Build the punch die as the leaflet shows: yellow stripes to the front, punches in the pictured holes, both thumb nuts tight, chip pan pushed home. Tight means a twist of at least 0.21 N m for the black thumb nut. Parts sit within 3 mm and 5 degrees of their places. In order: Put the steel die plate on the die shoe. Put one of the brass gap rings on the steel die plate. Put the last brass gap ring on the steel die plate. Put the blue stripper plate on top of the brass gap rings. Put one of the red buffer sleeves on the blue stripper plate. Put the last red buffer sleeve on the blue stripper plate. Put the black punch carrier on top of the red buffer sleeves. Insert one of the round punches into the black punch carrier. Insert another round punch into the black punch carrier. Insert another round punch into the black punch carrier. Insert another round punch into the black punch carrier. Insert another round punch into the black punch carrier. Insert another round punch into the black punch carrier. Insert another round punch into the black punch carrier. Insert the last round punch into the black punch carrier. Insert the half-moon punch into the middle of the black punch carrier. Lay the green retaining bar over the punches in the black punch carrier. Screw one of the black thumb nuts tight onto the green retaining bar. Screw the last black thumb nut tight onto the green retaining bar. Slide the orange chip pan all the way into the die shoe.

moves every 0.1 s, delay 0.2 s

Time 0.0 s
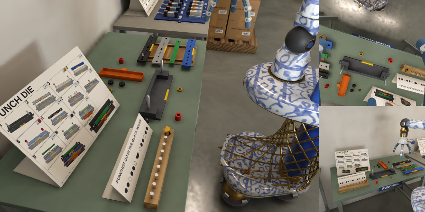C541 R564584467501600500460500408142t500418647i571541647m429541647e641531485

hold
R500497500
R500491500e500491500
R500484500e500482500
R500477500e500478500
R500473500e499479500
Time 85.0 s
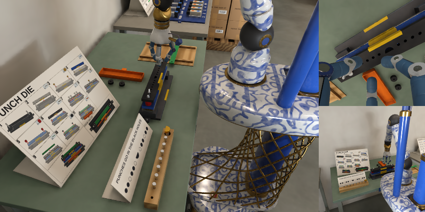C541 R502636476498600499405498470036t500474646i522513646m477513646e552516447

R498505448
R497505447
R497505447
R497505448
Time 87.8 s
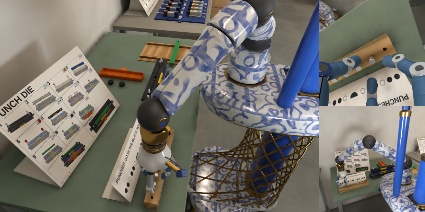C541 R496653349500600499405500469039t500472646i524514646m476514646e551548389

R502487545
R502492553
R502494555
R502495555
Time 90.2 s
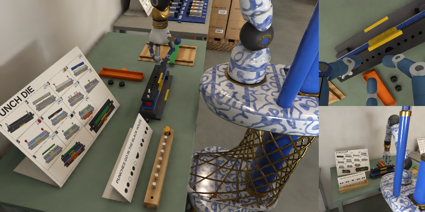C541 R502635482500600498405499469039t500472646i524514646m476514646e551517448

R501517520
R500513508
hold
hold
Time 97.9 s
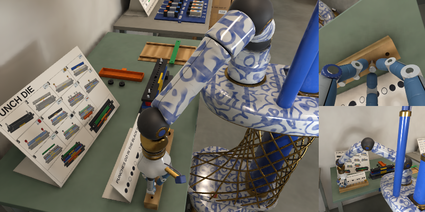C541 R496661349500600500405500470015t500486647i513508647m486508647e550552387

Rt500503498i495497497m504498497
R500498501t500507495i490494493m510494493
R500489500t500511493i485491489m515491490
R500477500t500512493i484491489m516491490
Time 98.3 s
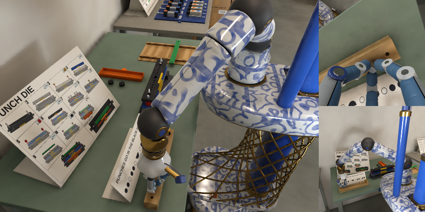C541 R496661349500600500405500470008t500490648i510506648m488507648e550552387

R500468502i485491490m515492491
R500465506t500511494
R501469522i486491491
R501475539e509471521
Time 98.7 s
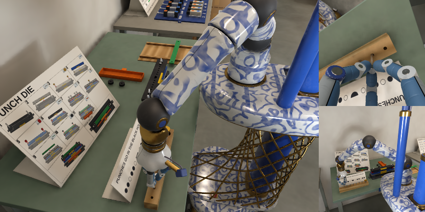C541 R496652349500600499405500470006t500490646i509506646m489506646e552547389

R502482549e507472524
R502490553e504475526
R502494556e503478527
R502494557e503479527
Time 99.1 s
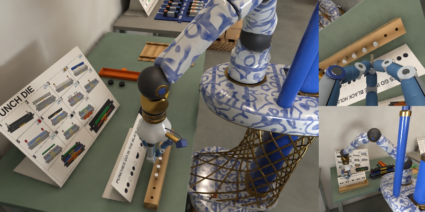C541 R497641363500600499405500470006t500490646i509506646m489506646e556535399

R502494556e502481527
R502494556e502484527
R502494556e502486526
R502493556
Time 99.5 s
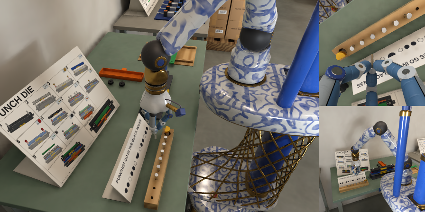C541 R498638387500600499405499470006t500490646i509506646m489506646e557525411

R502494555
R502494556
R502494556
R502494556
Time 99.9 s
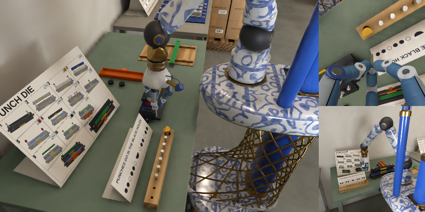C541 R499636411500600499405499470006t500490646i509506646m489506646e558519423

R502494556
R502494556
R502494556e500497515
R502494556
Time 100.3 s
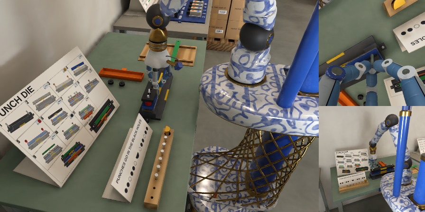C541 R500633436500600498405499469006t500490646i509506646m489506646e559515435

R503494555
R503494556
R502494556
R502495555
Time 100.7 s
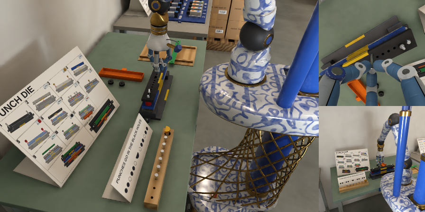C541 R501631459500600498405499469006t500490646i509506646m489506646e559514442

R502500552502500499500
R502506547i485492491m516493491e478509508
R501515530e478510505
R501520514e481509504
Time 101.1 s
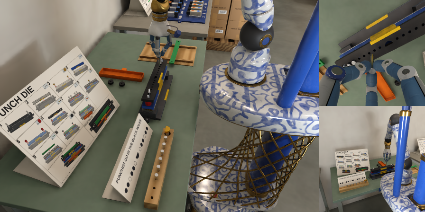C541 R502629483500600498405500469006t500490646i509506646m489506646e553515448

R501514504e489505502
Re497502500
hold
hold
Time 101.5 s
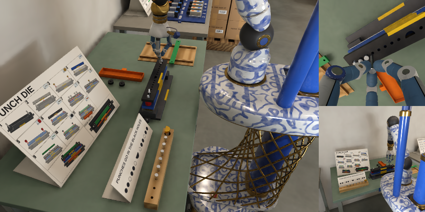C541 R502636492500600499405500470006t500490646i509506646m489506646e545519450

hold
R500500500
R500500500500500501500
R501501499500500503500
R501502499501500503500
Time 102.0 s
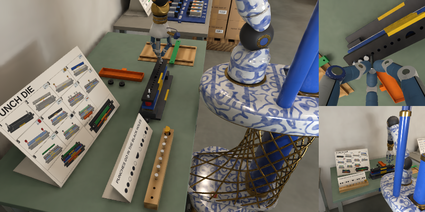C541 R502636492500600500405500470006t500490646i509506646m489506646e546519450

R500503499
R500505499
R500507500
R500505501
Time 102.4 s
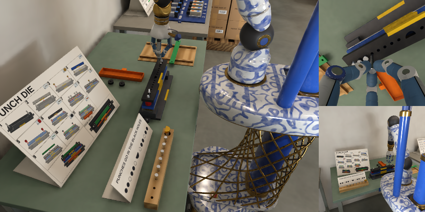C541 R502637491497600501405497469006t500490646i509506646m489506646e547519450

R500502500
hold
hold
hold
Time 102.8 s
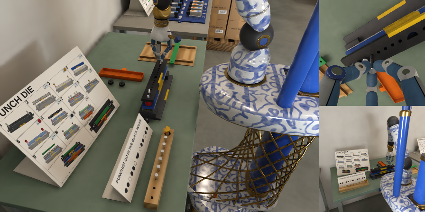C541 R502639491497600500405497470006t500490646i509506646m489506646e545519451

R500510501500500501500
R501519501
R500520500
R500516499
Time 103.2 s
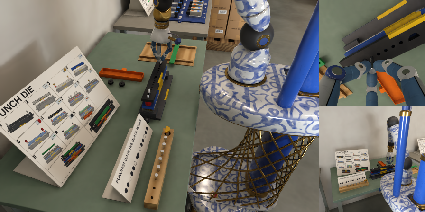C541 R502642491496600501405497470006t500490646i509506646m489506646e544520451

R501510500
hold
R500500500499500501500
hold
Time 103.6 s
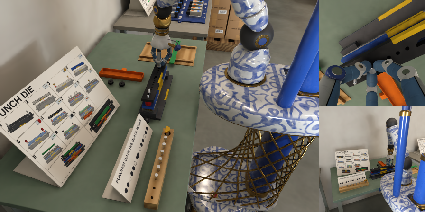C541 R502648492496600501405497470006t500490646i509506646m489506646e540523453

R500499500500500500500
hold
hold
Rt500508496i489494493m512495493
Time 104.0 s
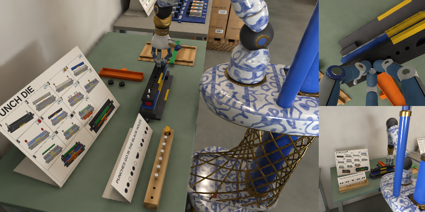C541 R502647491496600500405496470006t500490646i509506646m489506646e540523453

Rt500503499i496498498m504498498
Rt500499500i501500500m499500500
Rt500499500i501500500m499500500
Rt500498500i501501500m499501500
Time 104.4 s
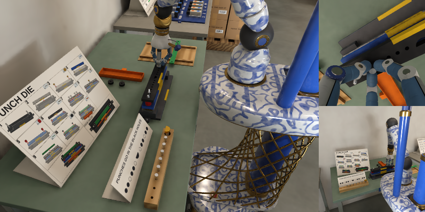C541 R502647491496600500405496470008t500490646i510506647m489507646e540523453

Rt500498500i502501500m498501500
Rt500494500i505503500m495503500
Rt500488500i509505500m491506500
Rt500486500i511506500m490506500
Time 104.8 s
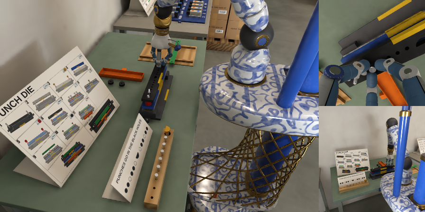C541 R502647491496600500405496470012t500487647i512507647m486508647e540523453

Rt500490500m493504500
hold
hold
hold
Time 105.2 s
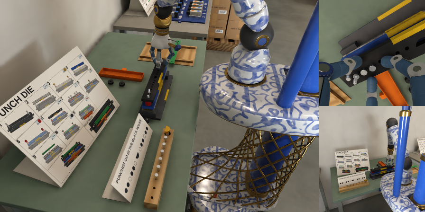C541 R502647491496600500405496470037t500473647i523513647m477513647e540523453

hold
R500498500
R500487500
R500476498
R500470486
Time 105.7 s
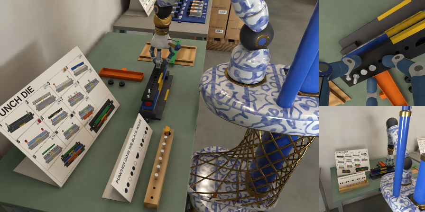C541 R502646491496600500405496470039t500473647i524514647m476514647e540522453

R499471472
R498485459
R497499451e511496481
R497505447e507499480
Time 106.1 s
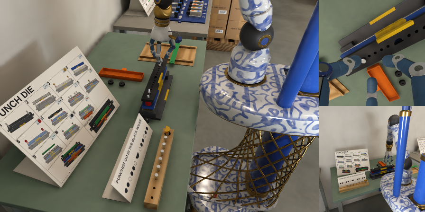C541 R502635483495600500405496470039t500473647i524514647m476514647e551517449

R498506447499500499500
R499506447
R498506447
R498505448
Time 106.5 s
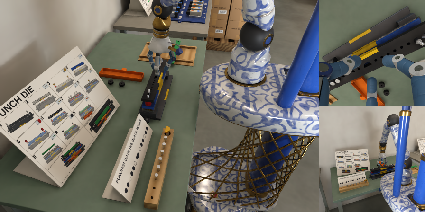C541 R501637460497600500405497470039t500473647i524514647m476514647e555516441

R498505447
R498506448499500499500
R498506447
R497505448e500508475
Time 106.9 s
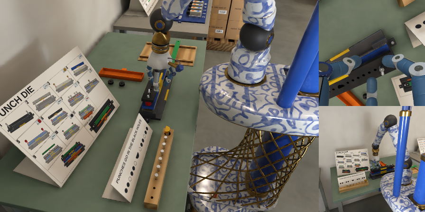C541 R501639437497600501405498470039t500473647i524514647m476514647e556517433

R498506448e501509474
R499506448e500510475
R498506448e500511476
R498506448e500513475
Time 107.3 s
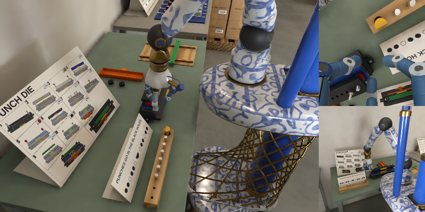C541 R500642414499600501405499470039t500473647i524514647m476514647e556520421

R498506448499500499500e500515475
R498505448e499515476
R498505448e500516476
R498506448e500518476
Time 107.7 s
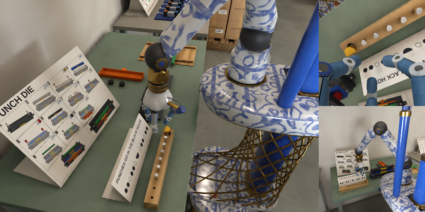C541 R499645391500600501405500470039t500473647i524514647m476514647e556526410

R499507448e499520476
R498507450498500500500e498522477
R498508453
R499515467499499500500
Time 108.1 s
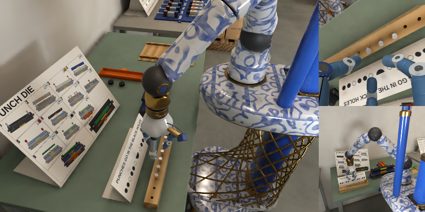C541 R498647368500600501405500470039t500473647i524514647m476514647e556535398

R500519484
R499513495499500500500
hold
hold
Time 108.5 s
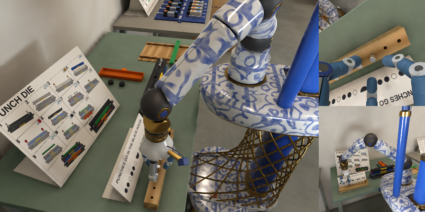C541 R498654356501600501405501469039t500473647i524514647m476514647e555544390

hold
R500503501t500505500i495497500m504497500
R500508500
R500511500t500505500i495497500m504498500
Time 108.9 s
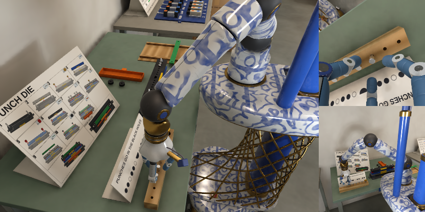C541 R498654356500600500405500470039t500473647i524514647m476514647e554545390

R499512501t500505500i495497500m505498500
R499511501t500505500i495497500m505498500
R500508500t500505500i495497500m504497500
R501504500t500505500i495497499m504497500
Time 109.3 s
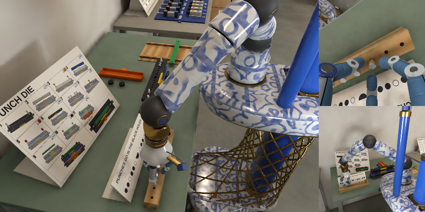C541 R498659356500600500405500470026t500479647i518510647m482511647e553547389

Rt500505500i495497499m504497500
R500500500t500505500i495497500m505497500
Rt500505500i496498500m505497500
Rt500505500i496498500m505497500
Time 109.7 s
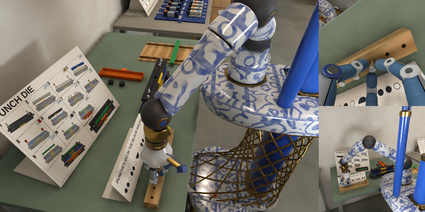C541 R498661356500600500405500470013t500486647i512507646m486508647e552548389

R500498500t500502499i496498498m504498498
R500489500t500506496i491494494m509495494
R500478500t500510493i485491490m515492490
R500469502t500512493m515492490
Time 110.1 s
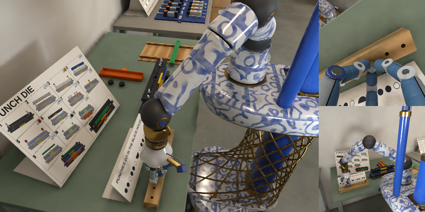C541 R498660356500600500405500470009t500488647i510506647m489506648e552548389

R500465506t500511494
R500468520500501500500e510477515
R501474536e509474520
R501482547e506475525
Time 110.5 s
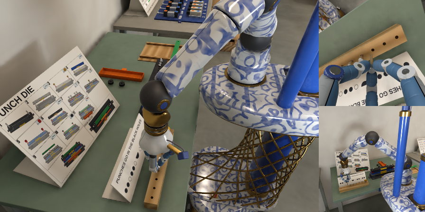C541 R498647358500600499405500470006t500489646i509505646m490506646e555541393

R500489553
R501493554
R501494554
R501494555
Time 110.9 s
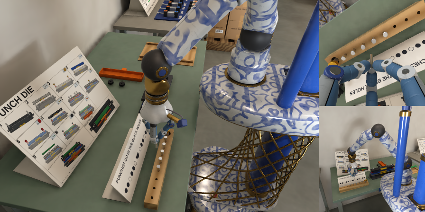C541 R498640379500600499405499470006t500489646i509505646m490506646e558530404

R501493555
R500493554e502487523
R501493555
R501493554
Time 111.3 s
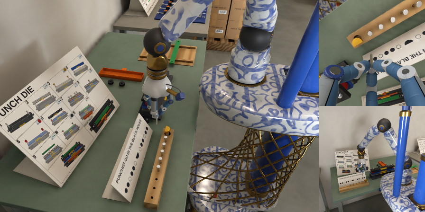C541 R499637402500600498405499470006t500489646i509505646m490506646e558522416

R501493554t500510495i485493491m514492492
R501494554
R500494555
R500493555
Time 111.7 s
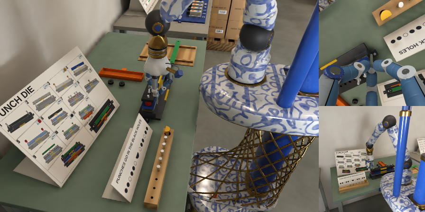C541 R499634426500600498405499470006t500489646i509505646m489506646e559517428

R501493554e499497515
R502493554e498499512
R501493555e495500513
R501494554
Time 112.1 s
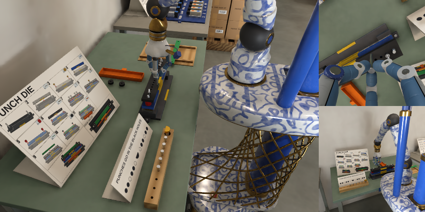C541 R500631450500600498405499470006t500489646i509505646m489506646e559515437

R501495554502500499500
R501499551
R501505546
R501515530
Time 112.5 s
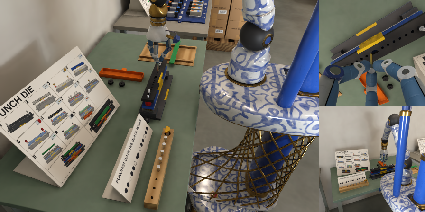C541 R500629473500600499405500470006t500489646i509505646m489506646e556515443

R500520513
R500514504
R500505501
hold
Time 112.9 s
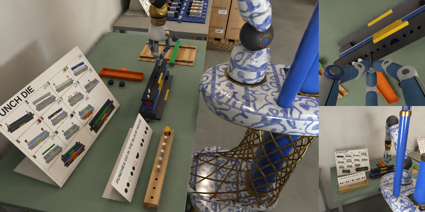C541 R500635484500600499405500470006t500489646i509505646m489506646e548518446

hold
hold
hold
R500500499500499502500
R500501498500499504500
